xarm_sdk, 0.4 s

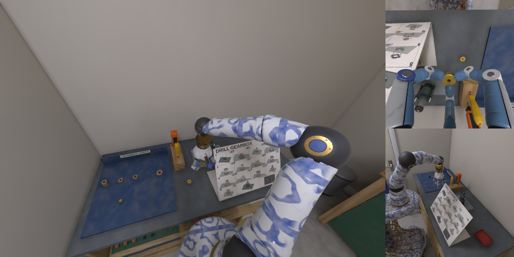R 424 39 199, 0 -1 -100, 39 92 -1, 21, tips 0 -20 132, 15 8 131, -15 9 132. Base. Camera 26 139 754, 78 -11 -61, -13 -99 0
arm.set_servo_cartesian([424.1, 39.3, 198.5, -179.6, 0.3, 157.1])
arm.set_gripper_position(123)
arm.move_thumb(0.0, -19.7, 131.6)
arm.move_index(15.3, 8.5, 131.5)
arm.move_middle(-15.3, 9.0, 131.8)
base.move(0.0, 0.0, 0.0)

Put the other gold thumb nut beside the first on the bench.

arm.set_servo_cartesian([424.1, 39.4, 92.3, -180.0, 0.3, 157.2])
arm.set_gripper_position(34)
arm.move_thumb(0.0, -15.9, 129.3)
arm.move_index(9.5, 5.6, 127.8)
arm.move_middle(-8.9, 5.1, 128.3)
